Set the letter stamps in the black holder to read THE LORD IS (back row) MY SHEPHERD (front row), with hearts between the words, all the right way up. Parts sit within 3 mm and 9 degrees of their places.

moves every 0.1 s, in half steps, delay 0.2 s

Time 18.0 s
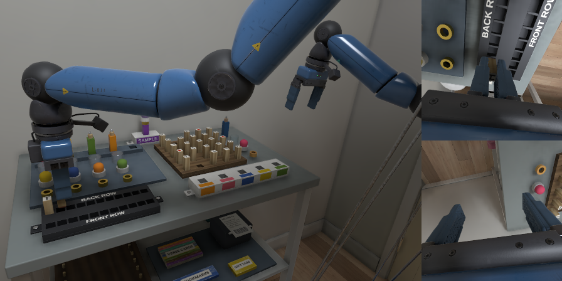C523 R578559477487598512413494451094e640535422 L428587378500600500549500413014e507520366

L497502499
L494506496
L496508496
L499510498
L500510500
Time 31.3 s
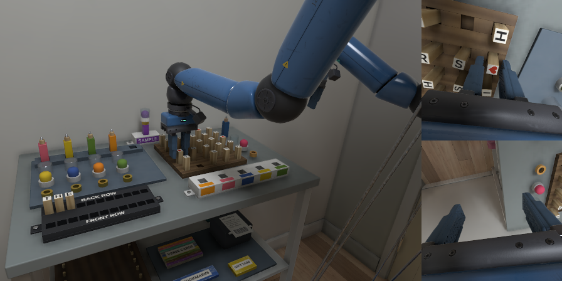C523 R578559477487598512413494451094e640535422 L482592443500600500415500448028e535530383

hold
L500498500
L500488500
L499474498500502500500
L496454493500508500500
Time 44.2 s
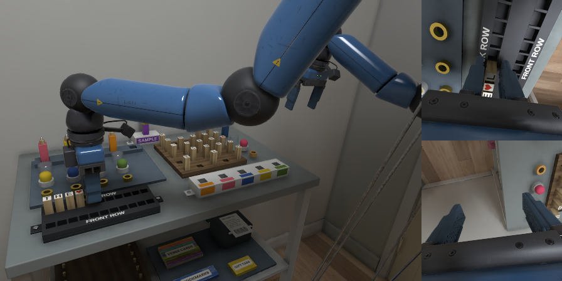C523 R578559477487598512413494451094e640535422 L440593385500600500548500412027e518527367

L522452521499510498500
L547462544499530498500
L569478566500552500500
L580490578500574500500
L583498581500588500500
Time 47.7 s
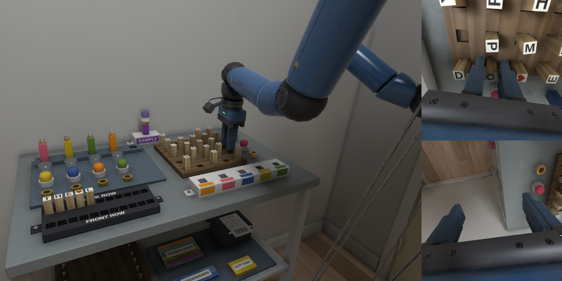C523 R578559477487598512413494451094e640535422 L520592464500600499461500592017e547530389

L500488500
L500474500500498500500
L499452498500490500500
L495432491500478500500
L474428471500452500500
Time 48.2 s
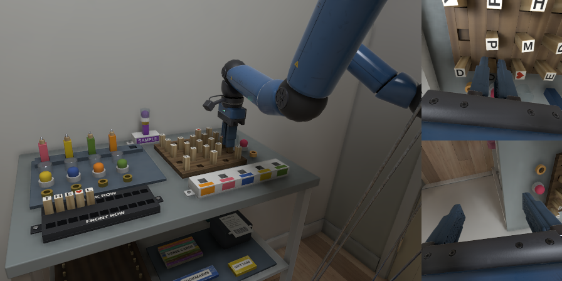C523 R578559477487598512413494451094e640535422 L520590464500600500461500592014e547530389

L452436444500428500500
L431462421500412500500
L416488408500400500500
L411500404500396500500
L412500405498396501500
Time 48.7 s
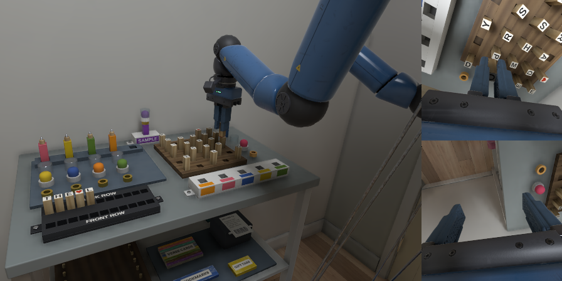C523 R578559477487598512413494451094e640535422 L508573450500600500415500552014e545533380

L413500407498396501500
L413502407500396500500
L412502410500398500500
L412500410498396501500
L409500409498396501500
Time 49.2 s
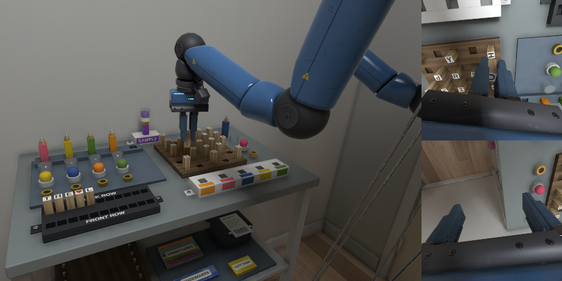C523 R578559477487598512413494451094e640535422 L487573427500600501406500467014e543534373

L408500410500396500500
L408500412500396500500
L408502414498398501500
L415514420498404501500
L426530432498412501500
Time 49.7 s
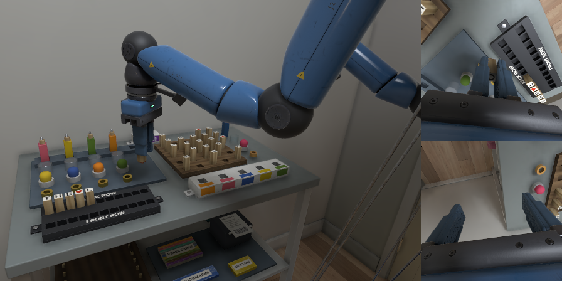C523 R578559477487598512413494451094e640535422 L462573403500600501476501403014e533532370

L452550457499432503500
L477560480501454502500
L493550495501476502500
L498530501
L500514500498498501500
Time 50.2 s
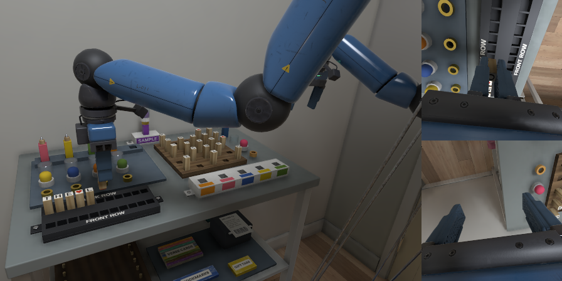C523 R578559477487598512413494451094e640535422 L446583388500600500545500411014e523529367

hold
hold
hold
L497502499
L495506498
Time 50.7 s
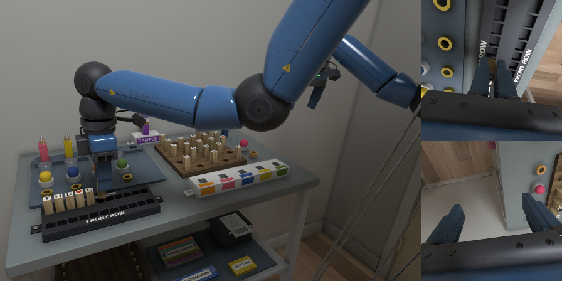C523 R578559477487598512413494451094e640535422 L446587388500600500549500413014e523529367

L495508498
L497510499
L500510500
L502510499
L502512499
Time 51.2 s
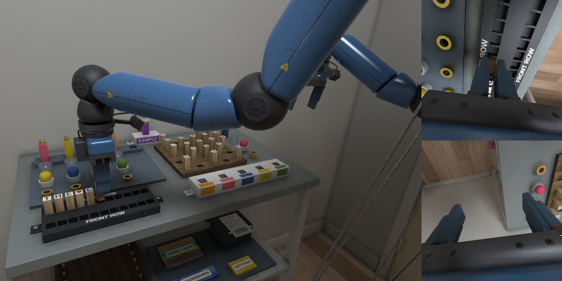C523 R578559477487598512413494451094e640535422 L445589388500600500549500413014e522529367

L500512500
L500508500
L500504500502500499513
hold
L500502500500500500500
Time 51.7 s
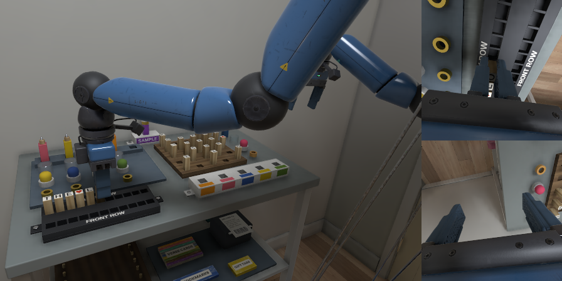C523 R578559477487598512413494451094e640535422 L445592388500600500549500413014e522529367

hold
hold
hold
hold
L500488500
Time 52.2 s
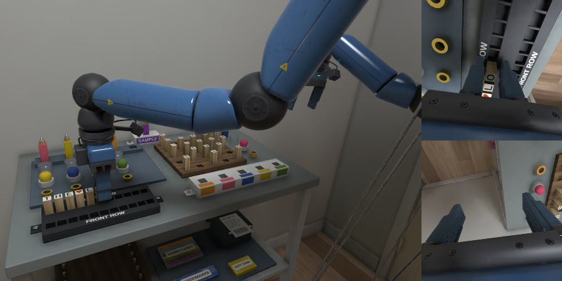C523 R578559477487598512413494451094e640535422 L445593388500600500549500413027e522528367

L501476502
L506460513
L514452529
L529462557
L541478587500498500500
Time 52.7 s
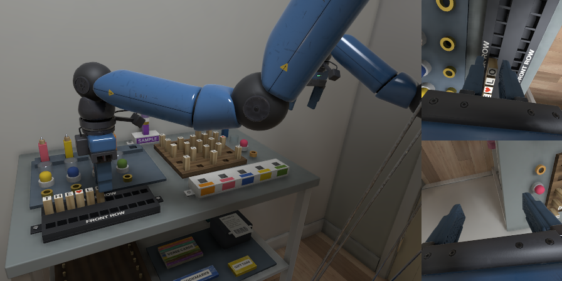C523 R578559477487598512413494451094e640535422 L446586390500600500549500413027e523529368

L547490602
L550496607500498500500
L551500606
L551500606502498499500
L550500607502498499500
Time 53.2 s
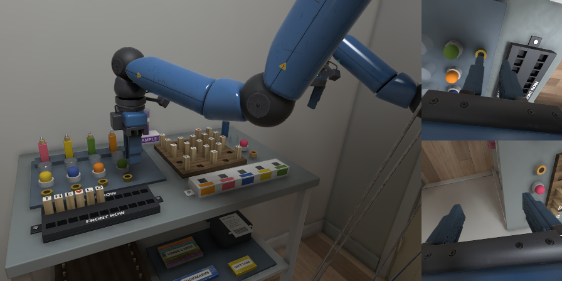C523 R578559477487598512413494451094e640535422 L458582415499600499550500413027e527529375

L550500607502498499500
L551500606500498500500
L549498605500498500500
L547498602502496499500
L546500596
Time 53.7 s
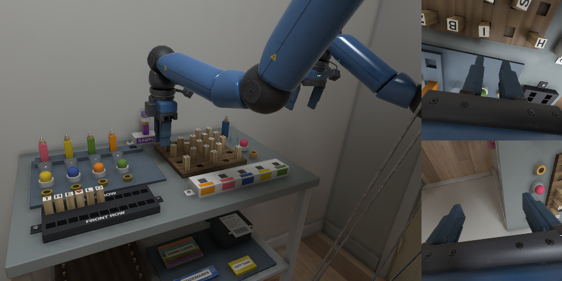C523 R578559477487598512413494451094e640535422 L471582444499600499552500414027e528527386

L538504579
L528506560
L519510538500498500500
L510510520
L504506507
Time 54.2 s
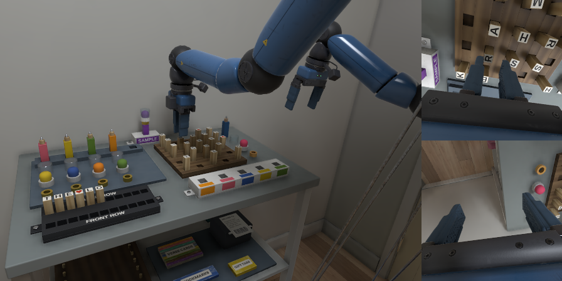C523 R578559477487598512413494451094e640535422 L482583466500600500553500415027e528520400

hold
hold
hold
hold
L500508500
L500518500
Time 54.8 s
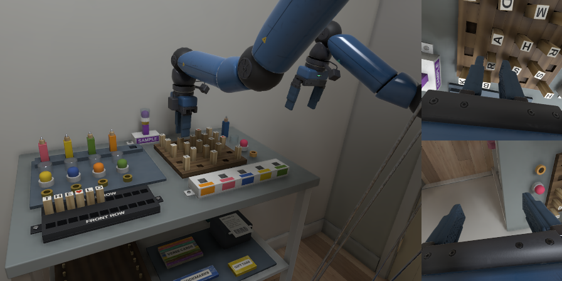C523 R578559477487598512413494451094e640535422 L482585467500600500554500416027e528519402

L500526500
L500530500
L501526497
L501516497502502499473
hold
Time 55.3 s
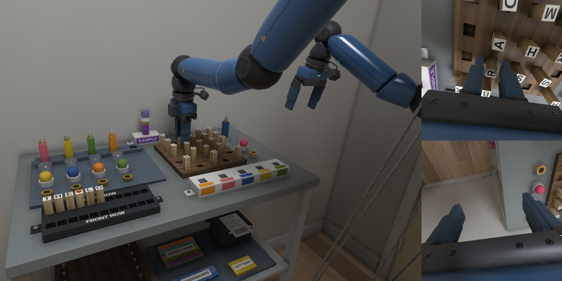C523 R578559477487598512413494451094e640535422 L482591467500600499554500416027e527518403

L500502500500500500500
hold
hold
hold
L500498500
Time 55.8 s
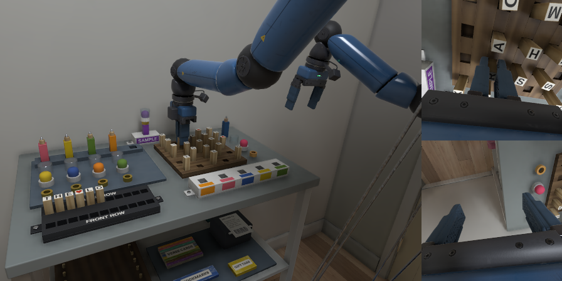C523 R578559477487598512413494451094e640535422 L482592467500600500553500415014e527518403

L502488499
L502474499
L500452496
L495436485
L480436456
L468446422500502500500
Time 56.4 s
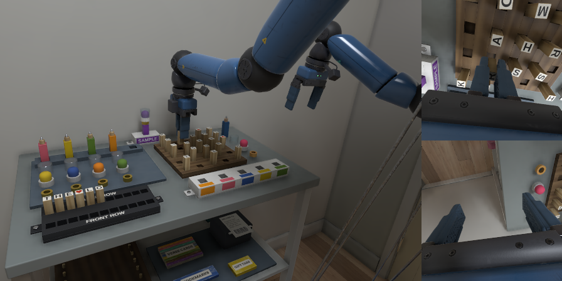C523 R578559477487598512413494451094e640535422 L482584467500600500553500415014e528519402

L457470396
L452490383498502501500
L450500379497502499500
L450502379499502498500
L451502381500504500500
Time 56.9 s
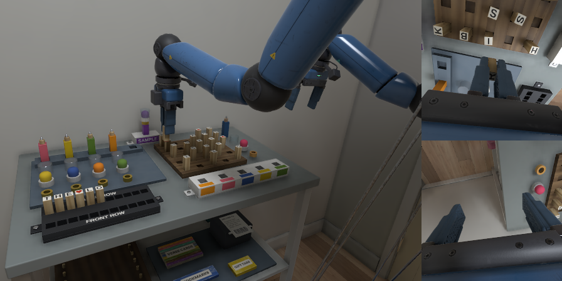C523 R578559477487598512413494451094e640535422 L472575442499600501552501414014e529526388

L451500381
L451500381498502501500
L451502381498502501500
L453510389498502501500
L458522403498502501500
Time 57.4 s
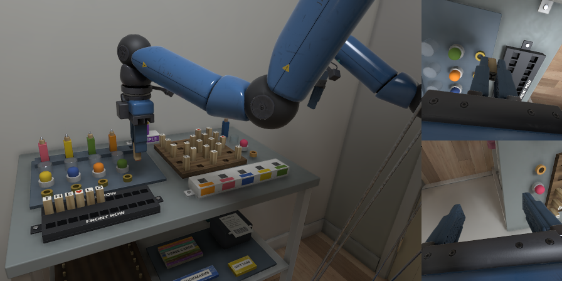C523 R578559477487598512413494451094e640535422 L459575410500600501550501413014e529530374

L470540432
L484552463
L493546486
L496528497
L498512501
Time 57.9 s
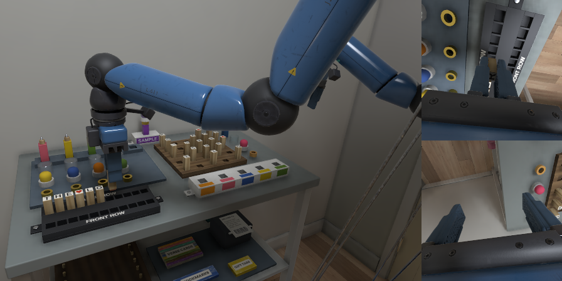C523 R578559477487598512413494451094e640535422 L451585390500600500549500413014e527530368

L500504500
hold
hold
hold
L496500497
L494504496
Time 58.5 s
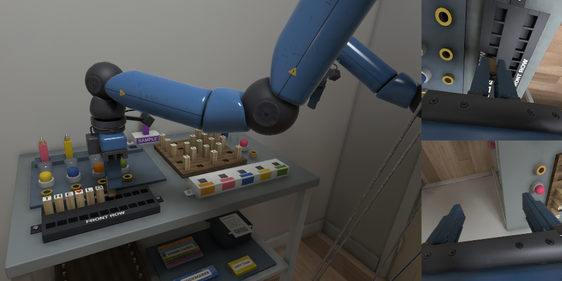C523 R578559477487598512413494451094e640535422 L450588390500600500549500413014e527530367

L494508496
L497508499
L500510500
L502510499
L502510499
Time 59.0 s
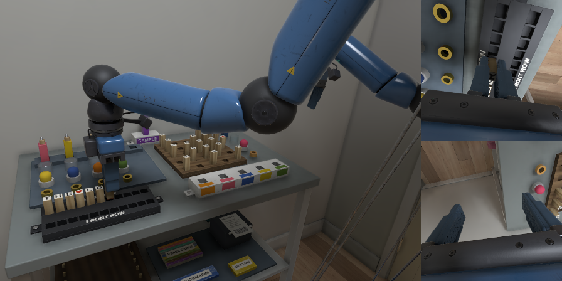C523 R578559477487598512413494451094e640535422 L449589390500600500549500413014e526530367

L500510500
L500510500
L500506500500500500513
hold
L500502500
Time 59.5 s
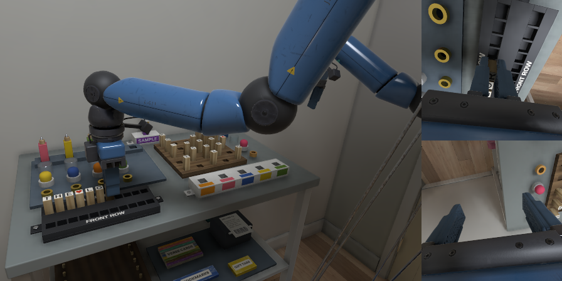C523 R578559477487598512413494451094e640535422 L449592390500600500549500413014e526530367

hold
hold
hold
hold
hold
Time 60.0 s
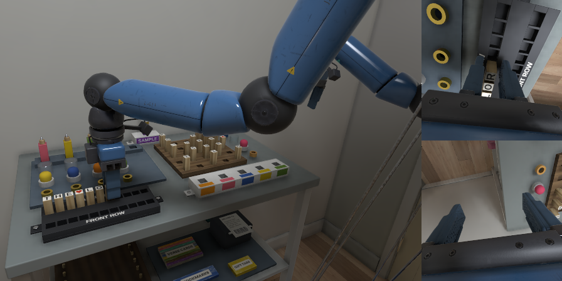C523 R578559477487598512413494451094e640535422 L449593390500600500549500413027e526530367

hold
hold
L500490500
L501476502
L508460512500504500500
L518452527500512500500
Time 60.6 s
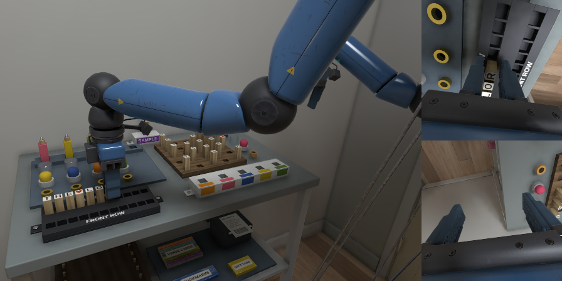C523 R578559477487598512413494451094e640535422 L449592390499600500549500413027e526530367

L532462555500530500500
L549478583499552498500
L558492598499576498500
L558498601500592500500
L558500601500598500500
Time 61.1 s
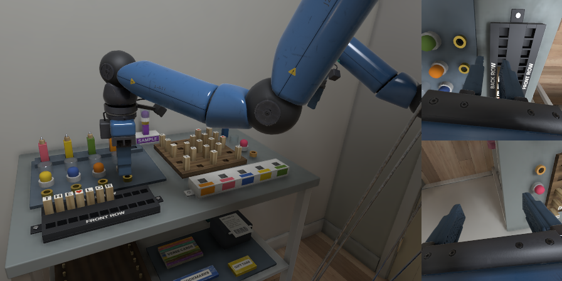C523 R578559477487598512413494451094e640535422 L456582402500600500527500404027e529531370

L558498601502600499500
L560498602502600499500
L560500602500600500500
L558500601500600500500
L558500601500600500500
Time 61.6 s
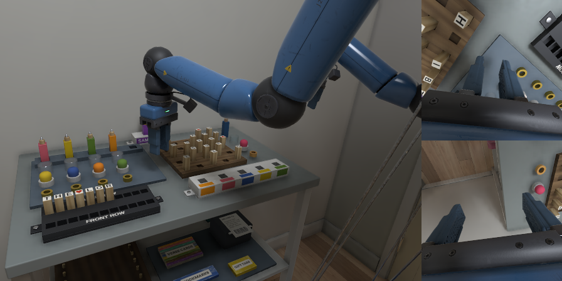C523 R578559477487598512413494451094e640535422 L472582430499600500440500420027e534531379

L558500603499600498500
L558498601501602497500
L556498597502600499500
L552502590502598499500
L544504574500590500500
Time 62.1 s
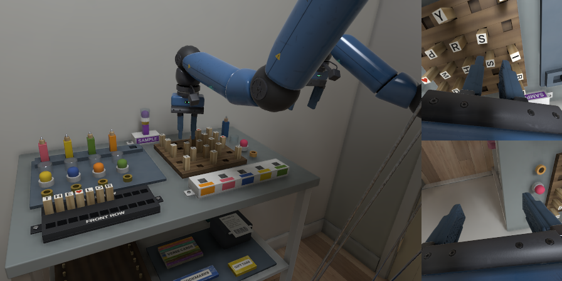C523 R578559477487598512413494451094e640535422 L488582458500600499400500504027e534526393

L533506557500578500500
L521508537502554499500
L512510519502532499500
L504506507502516499500
hold
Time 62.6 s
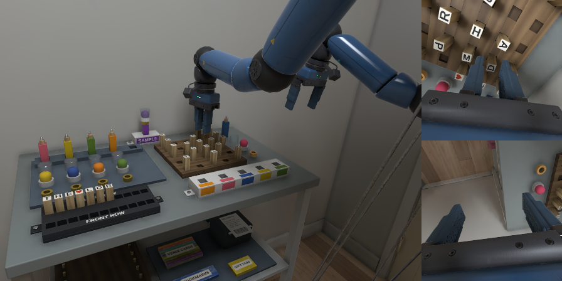C523 R578559477487598512413494451094e640535422 L499584476500600499430500572027e535520405

hold
hold
L501508497
L499518498
L499528498
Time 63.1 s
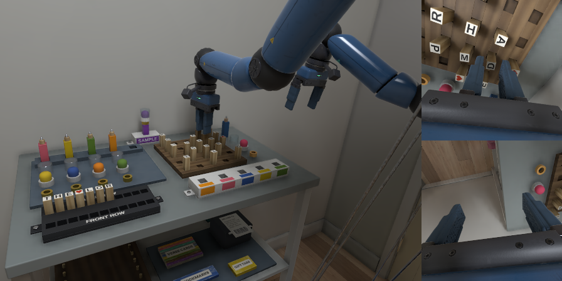C523 R578559477487598512413494451094e640535422 L499585477500600500436500577027e535519406

L500530500
L500524500
L500514500501500502473
hold
L502502499
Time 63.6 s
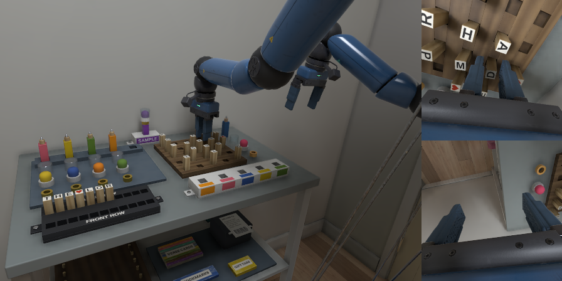C523 R578559477487598512413494451094e640535422 L499591477500600500436500576027e534519406

hold
hold
hold
L500498500
L500488500
L500474500500498500500
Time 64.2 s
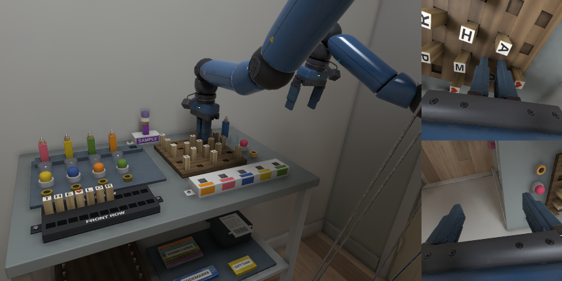C523 R578559477487598512413494451094e640535422 L499592477500600500436500576014e534519406

L499450498500488500500
L496430488500476500500
L482426460500452500500
L466438428499426498500
L452464401499406498500
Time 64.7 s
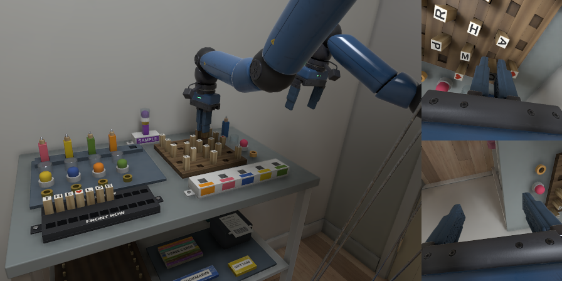C523 R578559477487598512413494451094e640535422 L498580475499600501426499567014e535522402

L444488385499398498500
L441500379499394498500
L440502380498392501500
L441502382498392501500
L441502382500394500500
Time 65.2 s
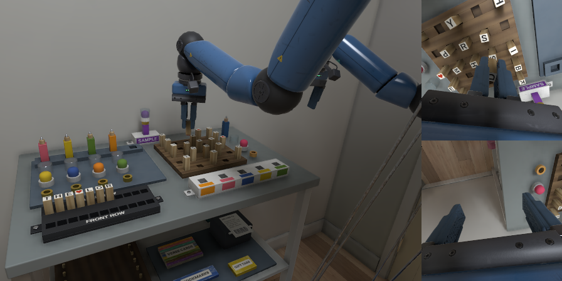C523 R578559477487598512413494451094e640535422 L486573450500600501400500492014e535528388

L440500385500394500500
L438500386497394499500
L438500386497394499500
L439504388500394500500
L442514397500400500500
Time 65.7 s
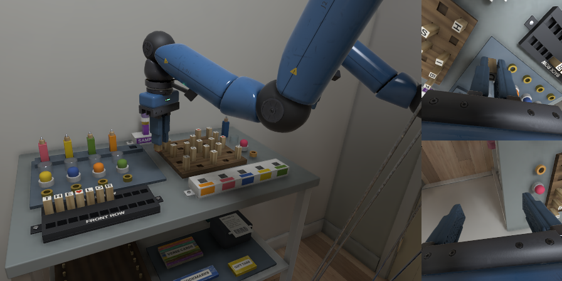C523 R578559477487598512413494451094e640535422 L470573418500600500454500411014e534532374

L449530412498410501500
L465548444498430501500
L481560476498452501500
L493550495498476501500
L498532501501492502500
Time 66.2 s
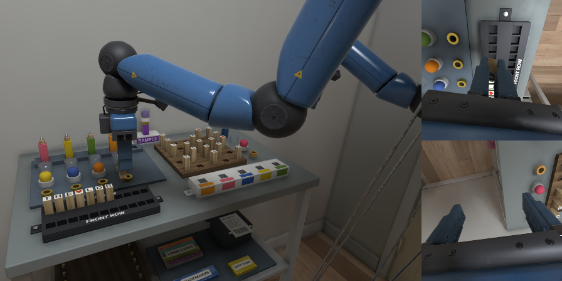C523 R578559477487598512413494451094e640535422 L456580394500600500538500408014e531532368

L500514500
hold
L502500499
hold
hold
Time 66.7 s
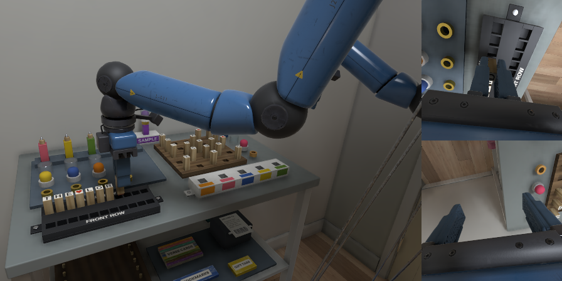C523 R578559477487598512413494451094e640535422 L455587393499600500549500413014e531532367

L497502499
L494504496
L494508496
L497510499
L500510500
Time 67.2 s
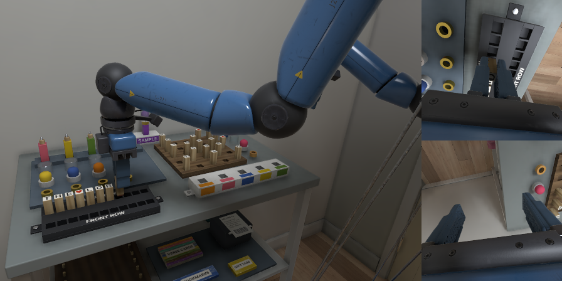C523 R578559477487598512413494451094e640535422 L454588392500600500548500412014e530531367

L500510500
L502510499
L500510500
L500508500
L500506500500500500513
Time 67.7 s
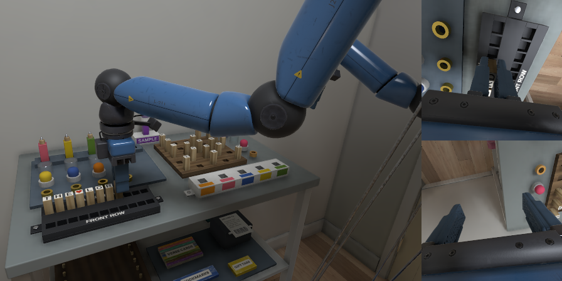C523 R578559477487598512413494451094e640535422 L454591392500600500548500412014e530532367

hold
L500502500
hold
hold
hold
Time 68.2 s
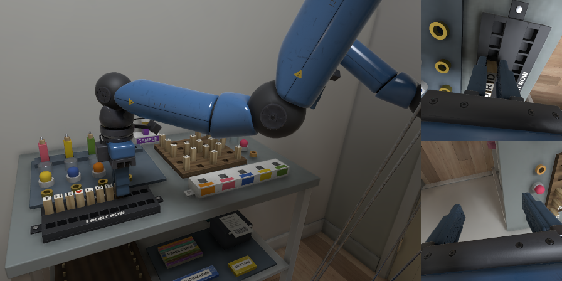C523 R578559477487598512413494451094e640535422 L454593392500600500548500412027e530531367

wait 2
L502490499
L503476501
L510460511500504500500
L519452524500510500500
L540462552500532500500
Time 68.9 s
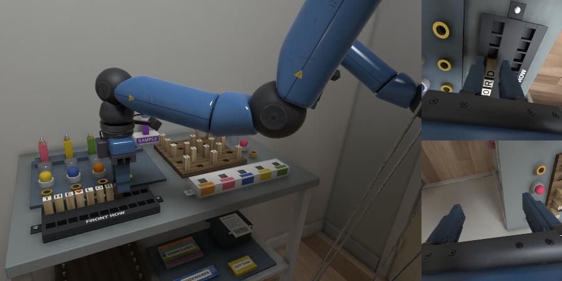C523 R578559477487598512413494451094e640535422 L455588393499600500547500412027e531532367

L559478578499556498500
L568490591499578498500
L570498595500594500500
L572500594500602500500
L572500594500604500500
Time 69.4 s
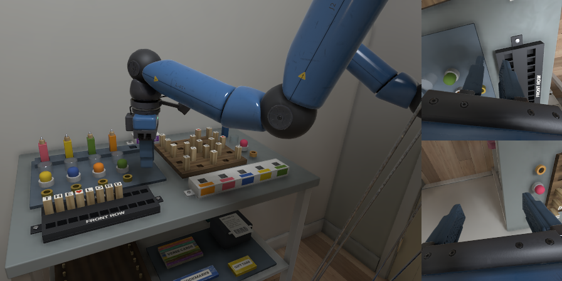C523 R578559477487598512413494451094e640535422 L468582411500600500501500400027e536533370

L570500595500604500500
L570500595501604497500
L570500595501604497500
L570500595500604500500
L572500594500604500500
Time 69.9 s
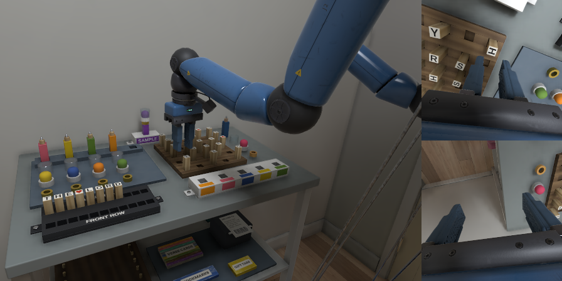C523 R578559477487598512413494451094e640535422 L487582437500600500417500445027e540533377

L570498595502604499500
L568498591502604499500
L564500582500602500500
L553504570500594500500
L540506554501580497500
